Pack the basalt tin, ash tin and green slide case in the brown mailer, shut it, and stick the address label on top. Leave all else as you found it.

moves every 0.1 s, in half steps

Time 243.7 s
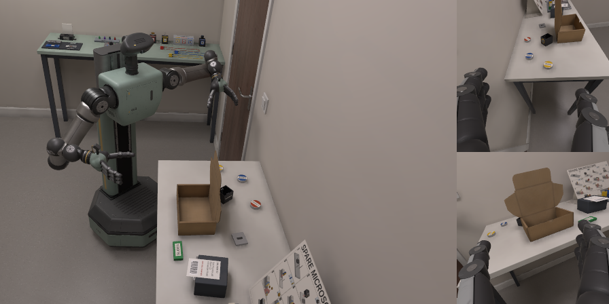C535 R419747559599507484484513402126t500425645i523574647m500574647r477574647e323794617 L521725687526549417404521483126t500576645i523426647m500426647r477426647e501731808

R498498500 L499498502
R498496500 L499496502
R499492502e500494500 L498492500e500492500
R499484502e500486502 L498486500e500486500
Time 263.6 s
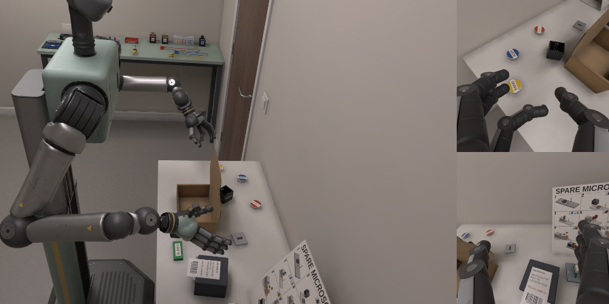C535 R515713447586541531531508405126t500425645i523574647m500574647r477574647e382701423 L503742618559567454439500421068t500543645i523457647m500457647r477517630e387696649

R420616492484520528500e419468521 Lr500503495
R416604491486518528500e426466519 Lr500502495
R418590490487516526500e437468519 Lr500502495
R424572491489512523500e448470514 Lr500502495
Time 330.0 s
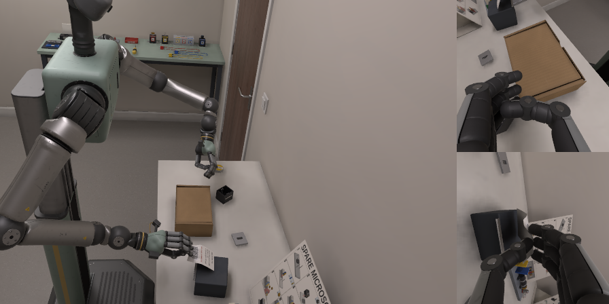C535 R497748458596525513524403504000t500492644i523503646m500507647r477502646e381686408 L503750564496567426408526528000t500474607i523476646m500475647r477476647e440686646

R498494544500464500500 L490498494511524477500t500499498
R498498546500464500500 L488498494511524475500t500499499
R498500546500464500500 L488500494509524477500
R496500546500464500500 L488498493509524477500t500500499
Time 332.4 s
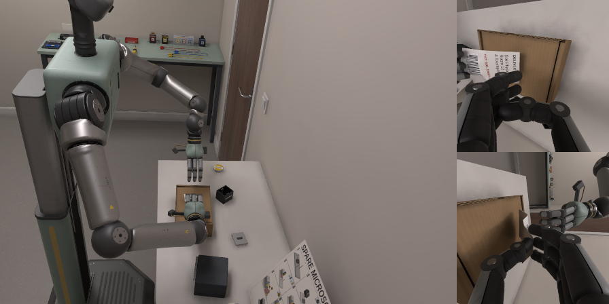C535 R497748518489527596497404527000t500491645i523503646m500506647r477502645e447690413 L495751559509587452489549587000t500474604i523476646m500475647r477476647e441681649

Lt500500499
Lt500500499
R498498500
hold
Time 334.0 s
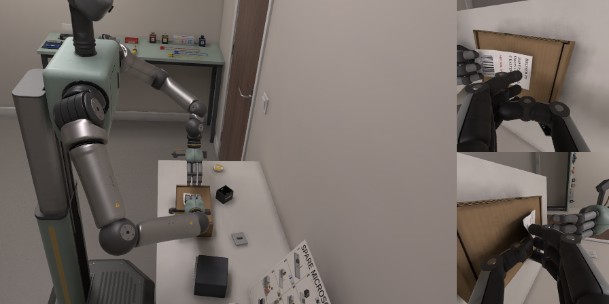C535 R497756521488548587494412547000t500491645i523503646m500506647r477502645e451689415 L495757556509587452489549587000t500473604i523476646m500475647r477476647e441683647

R498520509474500496500 L503548470
R497512503485500497500 L500548475
R498502500 L498542482t500500501
L497534495
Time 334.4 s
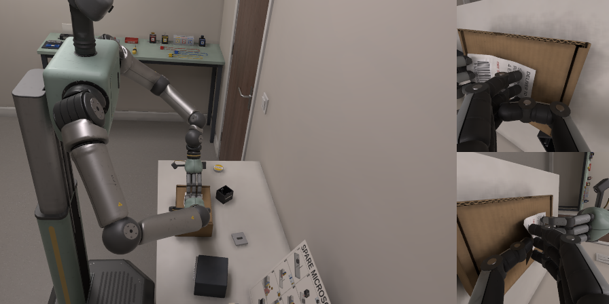C535 R497759521489556582492417555000t500491645i523503646m500506647r477502646e453689416 L496766551509587452490549587000t500473604i523476646m500475647r477476647e442688641

R498498500 L497524505
Rt500503499 L496520509t500500499
Rt500502499i500501500m500496498 L497516505t500500499m500502500
L498506500i500502500r500502500
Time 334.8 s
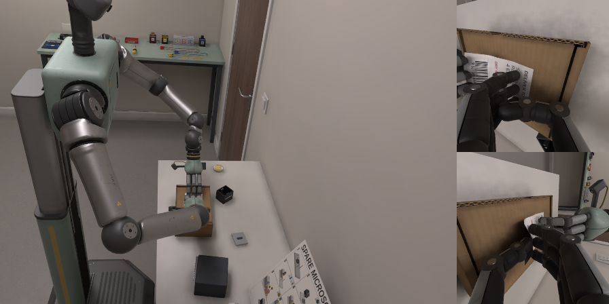C535 R496759522489556582492417555000t500491645i523503646m500506647r477503646e453689416 L496767551510586450491551586000t500473604i523473646m500472647r477473647e441689642

L498498492m500503500
L499498480t500500501
L501500469m500501500
L498508482
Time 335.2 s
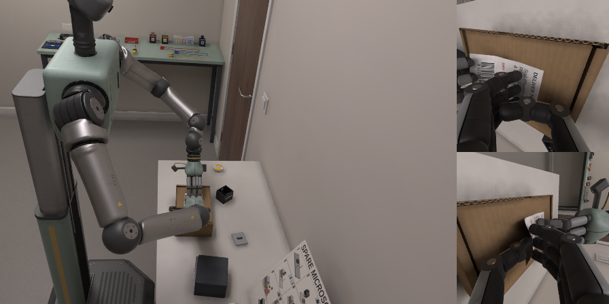C535 R497759522489556582492417555000t500491645i523504646m500506647r477503646e453689416 L497767547509587451490549586000t500474604i523476646m500475646r477475647e443690639

L495516497t500500499
L495518505t500500499i500498501
L495516503i500500501
L495508497
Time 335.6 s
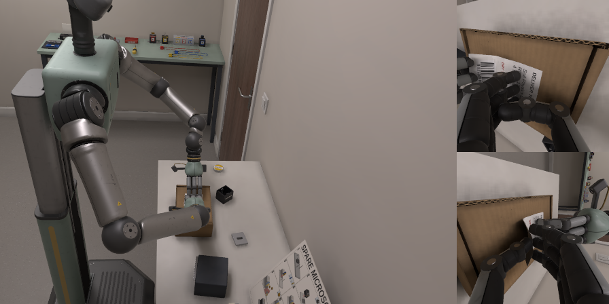C535 R497759522489556582492417555000t500491645i523504646m500506647r477503646e453689416 L497767547510586450490551586000t500473604i523474646m500473647r477472647e443690639

L497500488t500500501m500501500
L498498474t500500502
L498500466
L497510478t500500499
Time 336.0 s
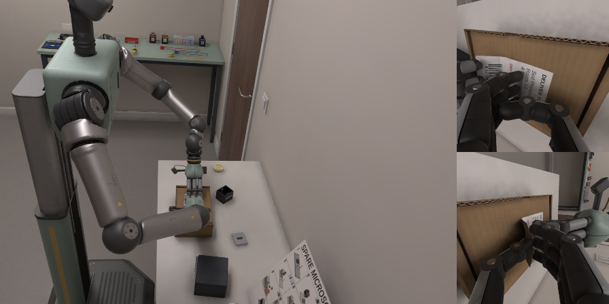C535 R497759522489556582492417555000t500491645i523505646m500506647r477503646e453689416 L497766543509587451490550586000t500473605i523477645m500474646r477475647e445691636

L497520497t500500499
L495520505
Rt500503499i500498500r500497499
Rt500504499 Lt500500501
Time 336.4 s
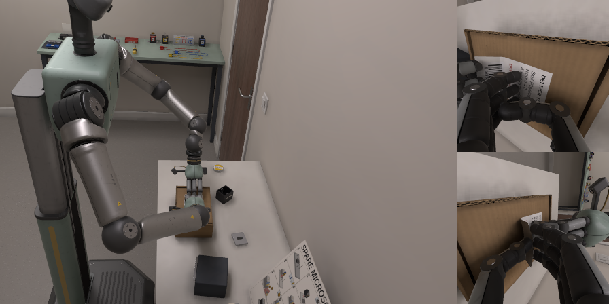C535 R497758522489556582492417555000t500491645i523505646m500506647r477503646e453689416 L497767543509586450490551586000t500473604i523474645m500472647r477472647e445691636

Ri500497499 Li500501501
Rt500503499i500498499m500497499r500498499
Rt500501500i500499500m500499500r500499500
Rt500499500i500501500m500501500r500501500
hold
Rt500498500i500501500r500501500
Ri500502500m500501500r500501500
Rt500495500i500504500m500503500r500503500
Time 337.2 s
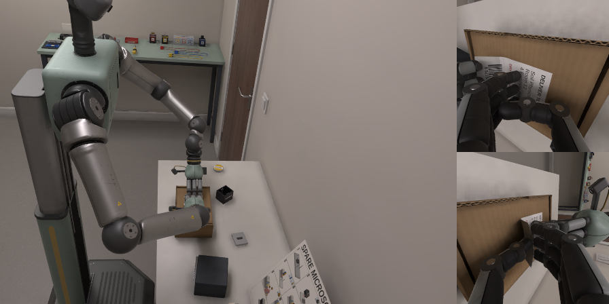C535 R497759522489556582492417555000t500491645i523506647m500508647r477505647e453689416 L497767543509586450490551585000t500473605i523474645m500472647r477472647e445691636

Rt500490501i500508500m500507500r500509500
Rt500485500i500511500m500510499r500512500
Rt500480500i500512500m500512499r500514500
Rt500477500i500512500m500512500r500514500
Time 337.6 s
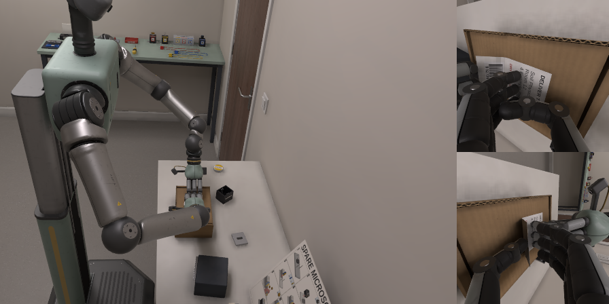C535 R496758521489556582492417555018t500481644i523516647m500516646r477515646e453689416 L497767543510586450490551586000t500473605i523474645m500472647r477472647e445691636

Rt500476499i500512500m500512500r500513500
Rt500476499i500512500m500512500r500513500 Lt500500499r500502500
Rt500477498i500512500m500512500r500512500 Lt500499500
Rt500476498i500511500m500511500r500511500 Lt500500501
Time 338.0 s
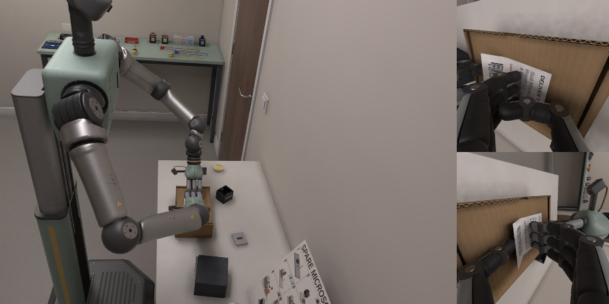C535 R496758522489555582492417555046t500465643i523529647m500529646r477529646e453689416 L497767543510586450490551586000t500473604i523474645m500472647r477472647e445691636

Rt500476499 Lt500500499
Rt500477500 Lt500501500
hold
R502510491499502502500t500477501
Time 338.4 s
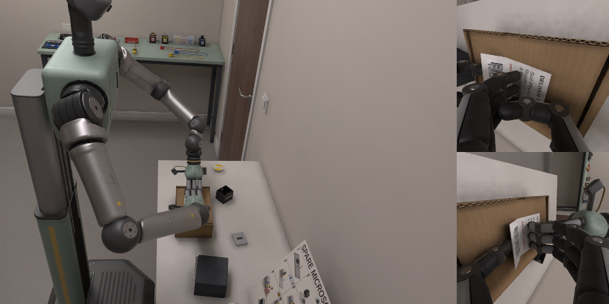C535 R496757523489555583492417555059t500460642i523537647m500537646r477537646e453689416 L497767543510586450490551586000t500473605i523474645m500472647r477472647e445691636

R502510489496508509500
R501510485494514518500
R500510482494518526500t500478501
R497510480493518530500
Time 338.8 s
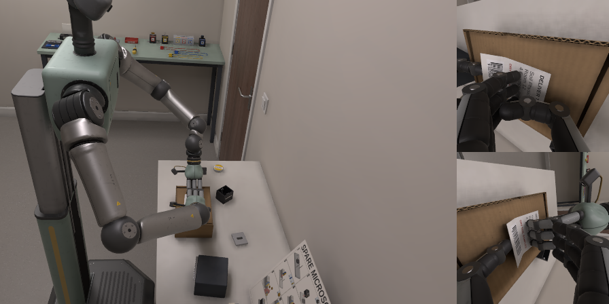C535 R497757522490555583506417556061t500459644i523537647m500537646r477538646e452689416 L497767543509586450490551586000t500474605i523473646m500471647r477471647e445691636

R495510477491520531500t500478500
R493508477491520531500 L496514501506498501500t500500499
R495508477492516527500
R496506476495514522500t500480499 Lt500500499
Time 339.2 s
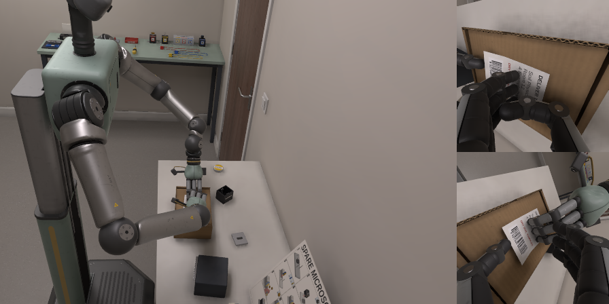C535 R497756519489557582530424557063t500457645i523537647m500537646r477538646e451689415 L497767542510586450490551586000t500474604i523472646m500470647r477470647e445691636

R498506472494512518500t500482499 Lt500501500r500502500
R498502466495510514500t500484499 Lm500502500
R502486448496508511500t500486499 Li500502500
R504472431496508509500t500489499
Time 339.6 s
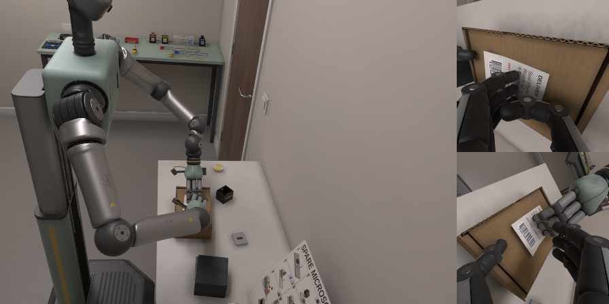C535 R497755511489558581542429556072t500448645i523537647m500537646r477538646e449686411 L497767542510586450490551586000t500475604i523471646m500470647r477470647e445691636

R502456421498510509500t500498500
R495448419498514509500t500511501
R484450424497522507500t500516501
R474456432499530504500t500514500e435416431
